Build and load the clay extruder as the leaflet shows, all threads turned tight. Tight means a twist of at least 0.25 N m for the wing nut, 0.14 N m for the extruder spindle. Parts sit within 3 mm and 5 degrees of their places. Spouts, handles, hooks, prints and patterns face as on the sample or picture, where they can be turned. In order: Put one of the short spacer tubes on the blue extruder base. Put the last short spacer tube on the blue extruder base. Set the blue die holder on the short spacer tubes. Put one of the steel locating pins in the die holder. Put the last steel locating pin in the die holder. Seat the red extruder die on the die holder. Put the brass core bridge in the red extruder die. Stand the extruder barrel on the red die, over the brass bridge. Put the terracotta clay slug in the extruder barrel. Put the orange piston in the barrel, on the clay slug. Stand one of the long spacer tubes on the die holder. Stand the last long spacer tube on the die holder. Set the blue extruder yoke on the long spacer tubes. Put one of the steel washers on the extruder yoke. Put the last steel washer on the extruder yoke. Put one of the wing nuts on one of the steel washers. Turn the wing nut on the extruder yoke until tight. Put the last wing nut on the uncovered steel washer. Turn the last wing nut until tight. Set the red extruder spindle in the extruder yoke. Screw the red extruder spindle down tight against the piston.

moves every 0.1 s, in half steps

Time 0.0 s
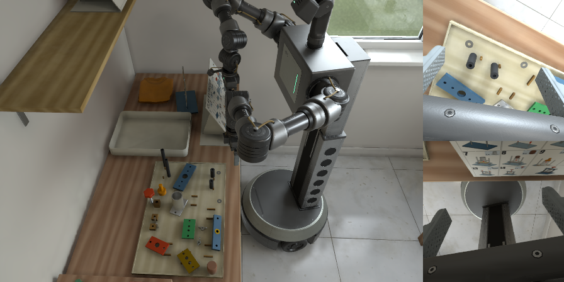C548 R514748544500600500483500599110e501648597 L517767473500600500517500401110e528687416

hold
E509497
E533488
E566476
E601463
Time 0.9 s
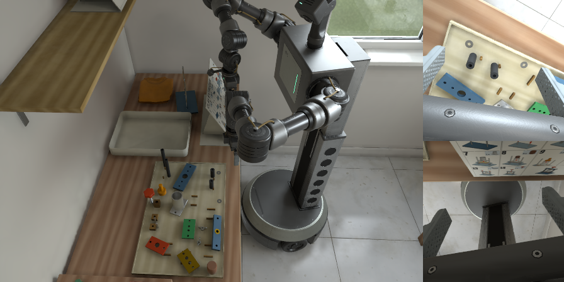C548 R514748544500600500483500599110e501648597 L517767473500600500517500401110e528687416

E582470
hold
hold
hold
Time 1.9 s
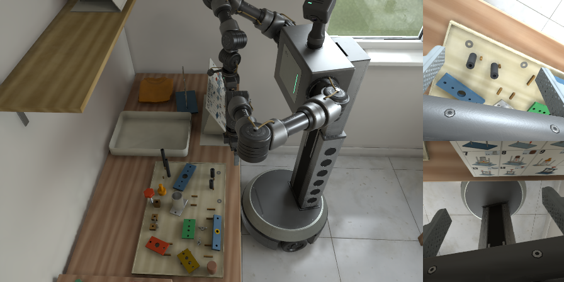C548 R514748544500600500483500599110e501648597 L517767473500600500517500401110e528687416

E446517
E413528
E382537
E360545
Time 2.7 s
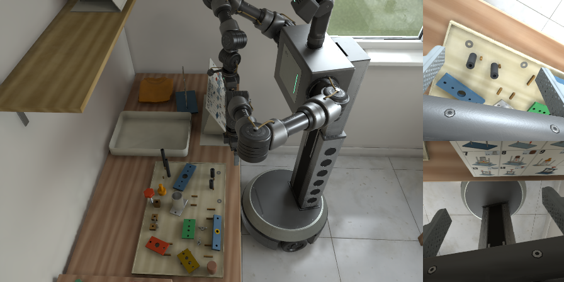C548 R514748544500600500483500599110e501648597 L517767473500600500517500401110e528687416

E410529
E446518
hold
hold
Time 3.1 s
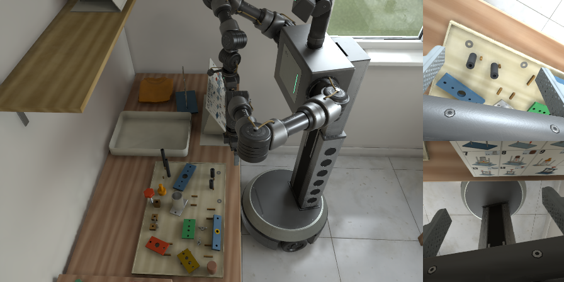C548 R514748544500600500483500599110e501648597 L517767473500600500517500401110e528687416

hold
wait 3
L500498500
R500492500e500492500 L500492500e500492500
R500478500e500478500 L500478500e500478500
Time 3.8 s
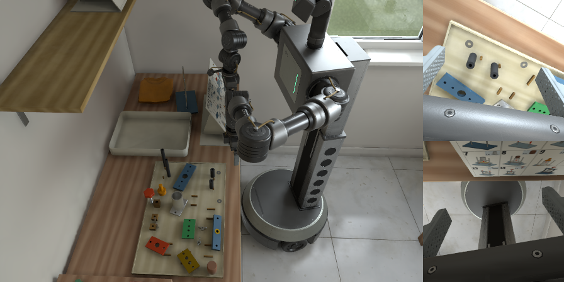C548 R514748544500600500483500599110e501648597 L517767473500600500517500401110e528686416

R500460500e500462502 L500462500e500462500
R502448500e503450503 L502448501e500450500
R502444501e505448503 L502444501e502448500
R500450502e502452501 L502450500e500454500
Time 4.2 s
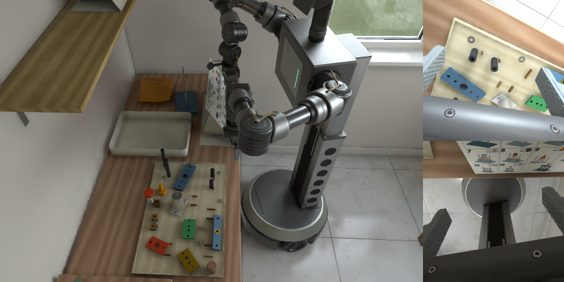C548 R514738544500600500483500599110e502639597 L517757473500600500517500401110e528677416

R500454500e500454500 L500454500e500454500
R500456500e500456498 L498456500e500456500
R500456500e500456498 L498456500e500456500
R500456500e500456500 L500456500e500456500
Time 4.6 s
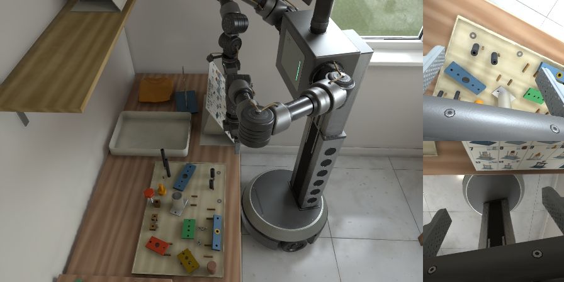C548 R514729544500600500483500599110e502629597 L517748473500600500517500401110e528668416

R500458500e500458498 L502458500e500458500
R500466500e495464497 L502466500e498464500
R500482500e495478495 L500482500e498478500
R500496500
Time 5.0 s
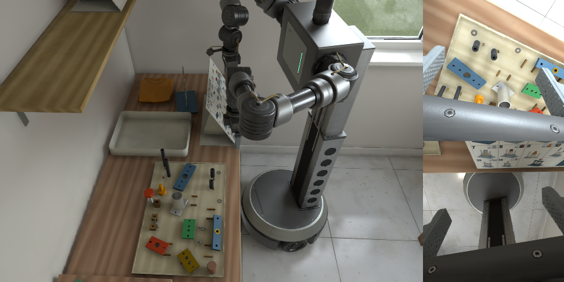C548 R514722544500600500483500599110e501622597 L517741473500600500517500401110e528661416

hold
hold
hold
hold
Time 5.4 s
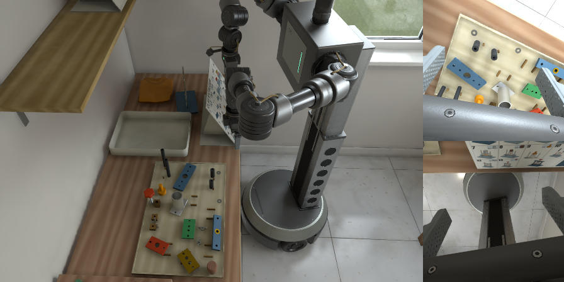C548 R514722544500600500483500599110e501622597 L517742473500600500517500401110e528661416

E495497
E476486
E445468
E410448
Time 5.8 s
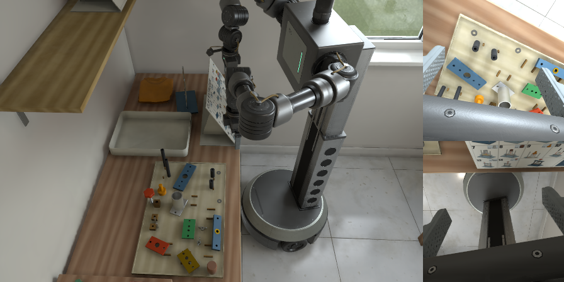C548 R514722544500600500483500599110e501622597 L517742473500600500517500401110e528661416

E381432
E363422
E361421
E372427
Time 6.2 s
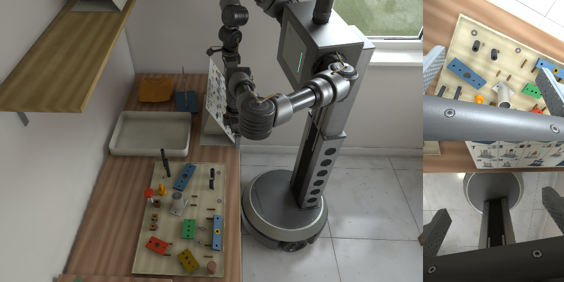C548 R514722544500600500483500599110e501622597 L517742473500600500517500401110e528661416

E398442
E434463
hold
hold
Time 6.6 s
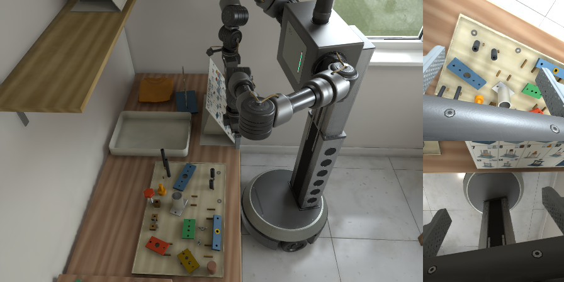C548 R514722544500600500483500599110e501622597 L517742473500600500517500401110e528661416

hold
hold
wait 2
E501500
E507500
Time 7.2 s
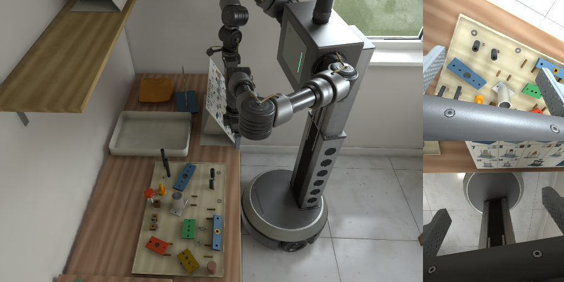C548 R514722544500600500483500599110e501622597 L517742473500600500517500401110e528661416

E522502
E543504
E567506
E590509
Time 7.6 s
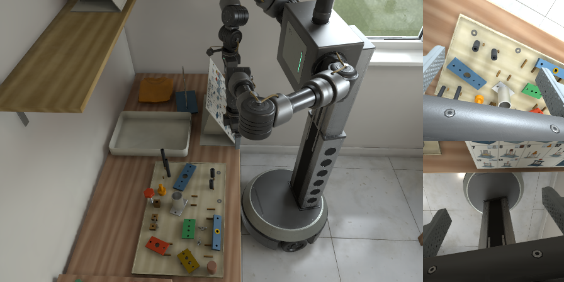C548 R514722544500600500483500599110e501622597 L517742473500600500517500401110e528661416

E613511
E633513
E650515
E665516
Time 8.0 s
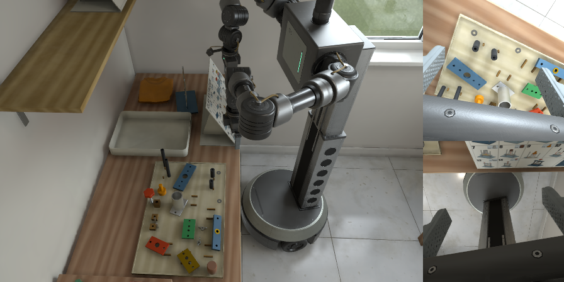C548 R514722544500600500483500599110e501622597 L517742473500600500517500401110e528661416

E676517
E684518
E688518
E689518
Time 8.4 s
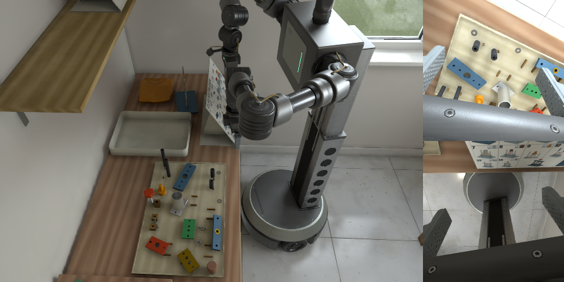C548 R514722544500600500483500599110e501622597 L517742473500600500517500401110e528661416

E685518
E677517
E665516
E650515
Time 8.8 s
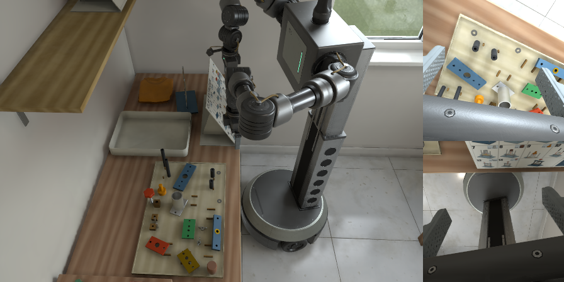C548 R514722544500600500483500599110e501622597 L517742473500600500517500401110e528661416

E633513
E613511
E592509
E567507
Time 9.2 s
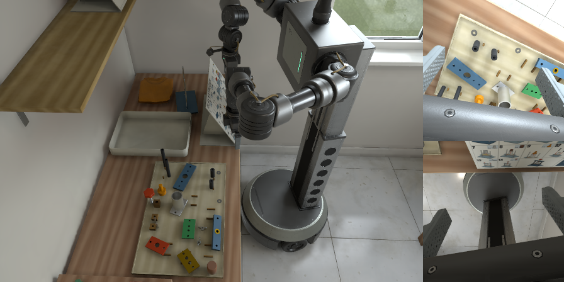C548 R514722544500600500483500599110e501622597 L517742473500600500517500401110e528661416

E542504
hold
hold
hold
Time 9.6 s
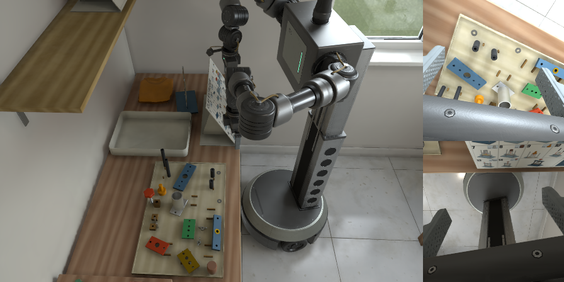C548 R514722544500600500483500599110e501622597 L517742473500600500517500401110e528661416

hold
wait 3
B500500497
B499500491
B498500483
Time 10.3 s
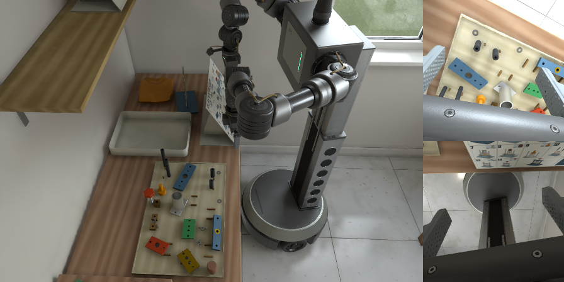C548 R515722545500600500485500599110e502622598 L516742474500600500515500401110e527661417

B497500474
L500498504 B496500465
R502500504 B494500457
Le500488502 B494500451
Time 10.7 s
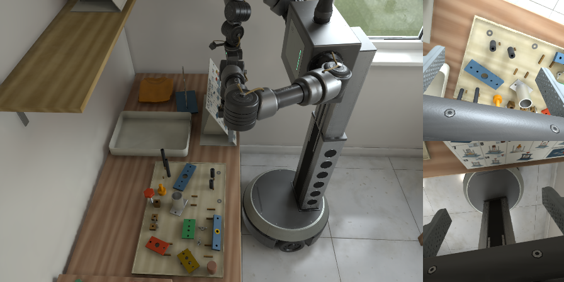C548 R518722556500600500496500600110e510622608 L512742485500600500505500400110e518661425

B493500444
Le500484506 B492500438
R500500502 L500500502 B491500432
Le501488506 B491501428
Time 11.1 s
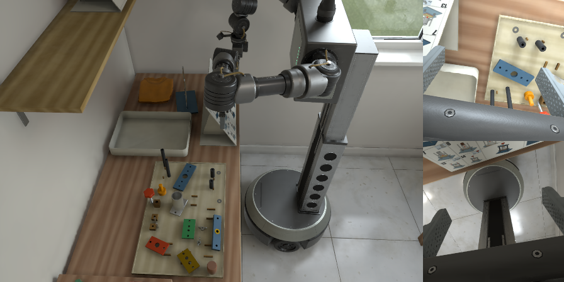C548 R526722573500600500514500599110e527622625 L507742505500600500486500401110e503658444

B491501423
Le502486501 B491501420
B490501417
L501498502 B489501416
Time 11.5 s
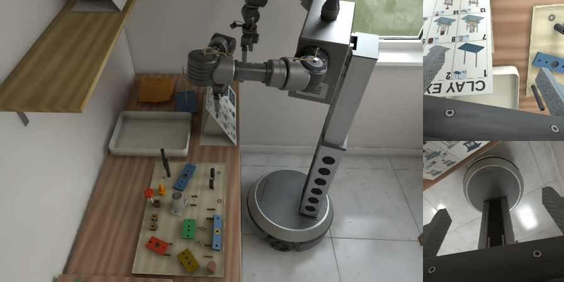C548 R541722593500600500537500593110e553622643 L506742531500600500463500407110e488656473

R502498499 B489501413
B490501414
L502500499 B490501415
R500500500 B489501416
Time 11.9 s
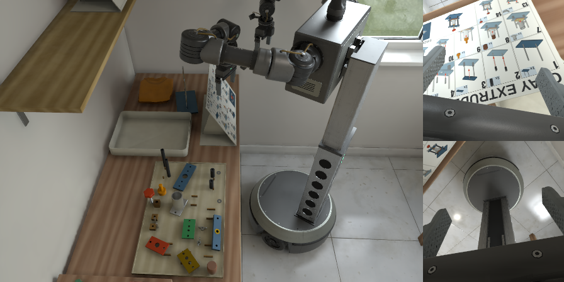C548 R561722609500600500559500581110e586622654 L512741558500600500441500419110e480656506

B490501419
B490501421
B491501426
B491501430
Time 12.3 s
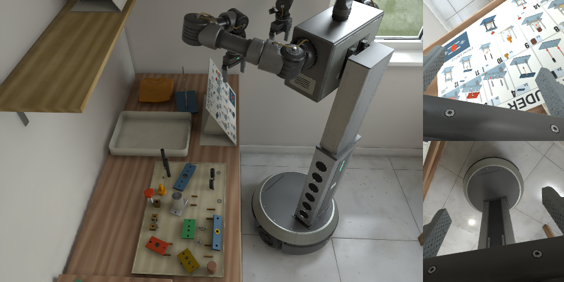C548 R583722619500600500576500565110e617622657 L523741580500600500424500435110e480656537

B492501436
R498500499 Le497506498 B493501443
L498500496 B494501449
Le496516498 B495501457
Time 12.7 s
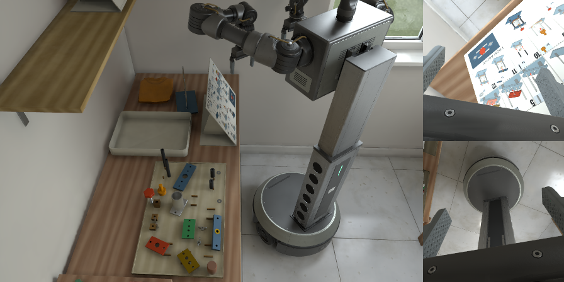C548 R599722622500600500585500552110e641622654 L534741593500600500415500448110e485657560

B496500463
R498500499 Le499518502 B497500471
B497500479
R498500499 B498500488
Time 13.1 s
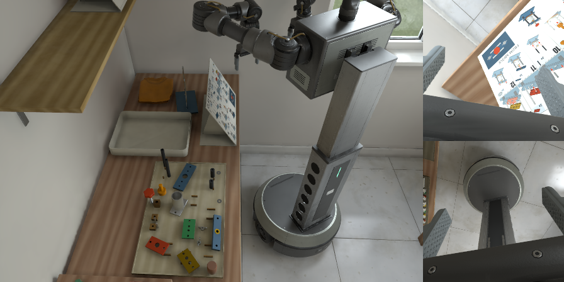C548 R607722623500600500589500545110e652622651 L540741600500600500411500455110e488660571

L499500497e495508496 B500500493
Le495508496 B504500486
B508500469
L500500506 B512500451
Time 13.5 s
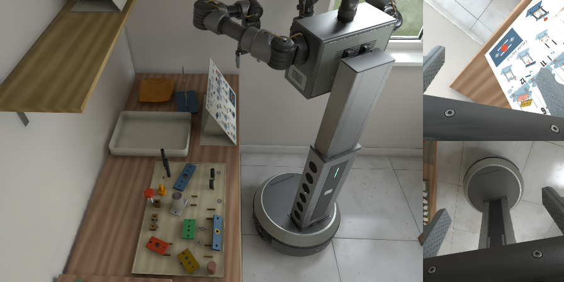C548 R611722625500600500592500540110e658622651 L542741605500600500408501460110e489661579

Le505488504 B515500440
Le504476501 B516499435
B515499439
B511500452
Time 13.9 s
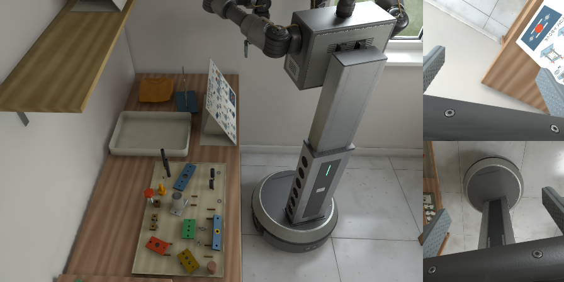C548 R627722635500600500597500523110e676622650 L556742627500600500403500477110e499658609

B507500472
Le496508500
L495498493e492524499
L496500496
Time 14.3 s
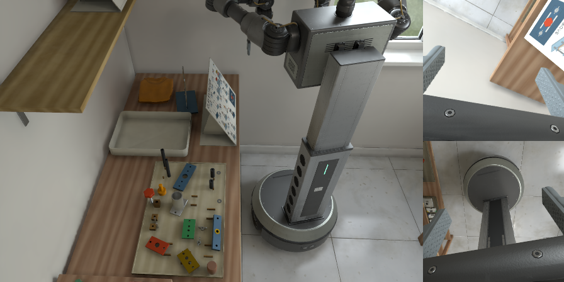C548 R629722635500600500598500520110e682622649 L558741630500600500402500480110e502660617

hold
R502500502
hold
hold
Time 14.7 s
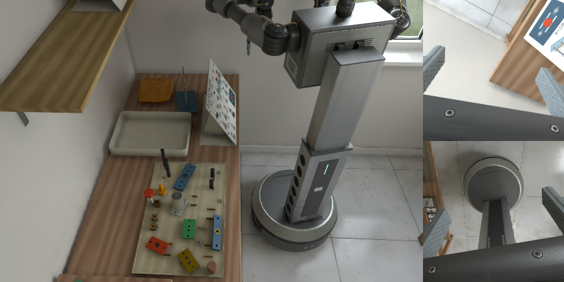C548 R629722635500600500598500520110e681622649 L558741630500600500402500480110e501661617

hold
hold
hold
hold
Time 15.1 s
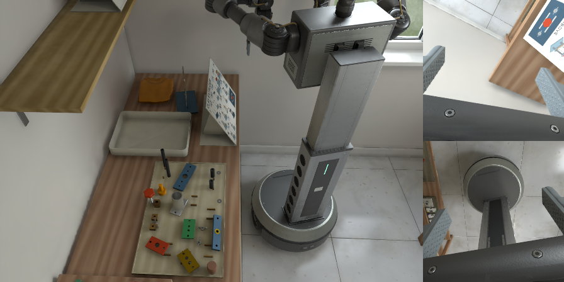C548 R629722635500600500598500520110e681622649 L558741629500600500402500480110e501661616

L502500500500454500460e508464499
L502500500500410500460e518426498
L500498500500384500460e522418496
L500498498500382500460
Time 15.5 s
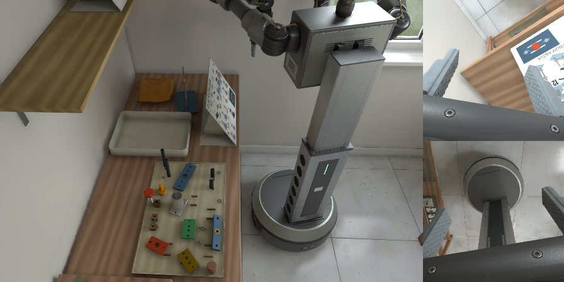C548 R629722635500600500598500520110e681622649 L558742630499600500430500428073e504650616

L500498498500380500460e502486498
L500500500500382500471
L498500502500382500500
L500500500500380500500e500500500
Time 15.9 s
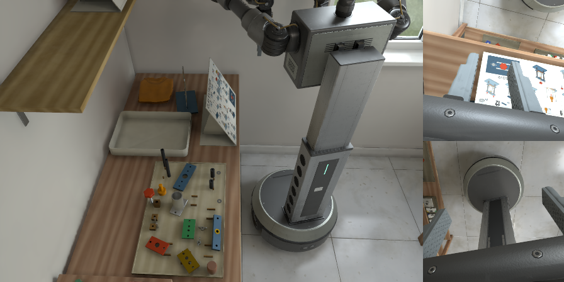C548 R629722635500600500598500520110e681622649 L558742630500600499505499400036e504649616

L500500500500382500500
L502500500502382500500
L500500500502382500500e502488498
L500500498500388500500e506472497
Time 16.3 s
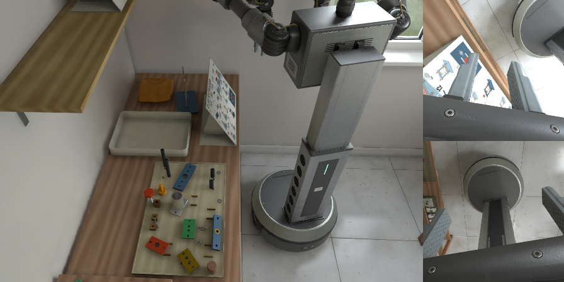C548 R629722635500600500598500520110e681622649 L558742630500600500576500435036e504648616

L500498500500428500500
L500498500500470500500
hold
L500500500
hold
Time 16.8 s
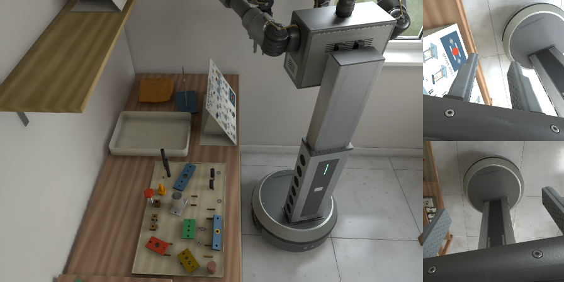C548 R629722635500600500598500520110e681622649 L558741630500600500589500454036e505646616

L490500501500496500500
L473498505502490498500
L449494509506480497500
L422490515508472497500
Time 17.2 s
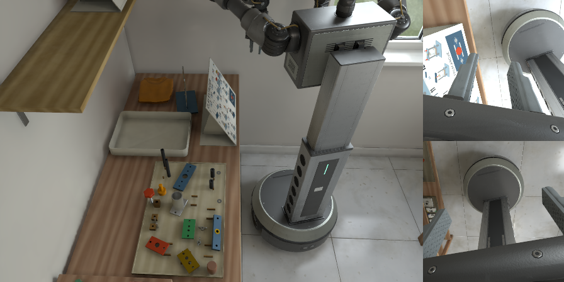C548 R629722635500600500598500520110e681622649 L551741631501600503593500463036e500646612

L404490515508464497500
L396490516510462497500
L396490516512460499500e437506424
L396490518512460499500e443504422
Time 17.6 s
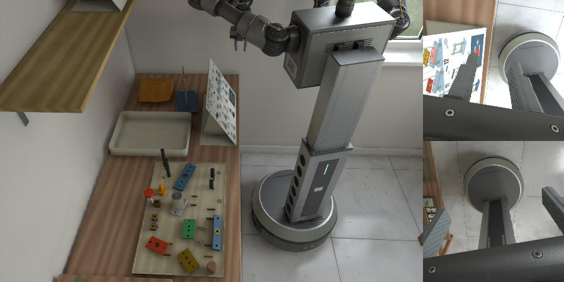C548 R629722635500600500598500520110e681622649 L530739634501599510599500489036e485648596

L398490514510460501500
L396492512512460501500
L395492508512460501500
L393494504512458501500
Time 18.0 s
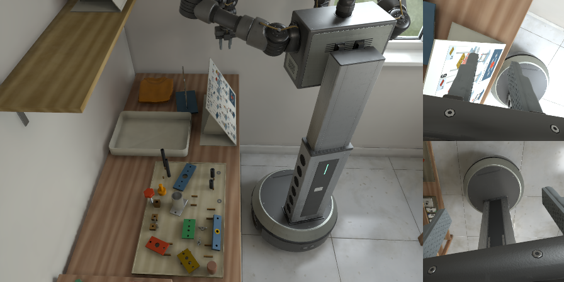C548 R629722635500600500598500520110e681622649 L510737637498598518599499516036e476651582

L396494500512458503500
L396496496512460505500e476512441
L398498492511462507500
L399498486511460507500
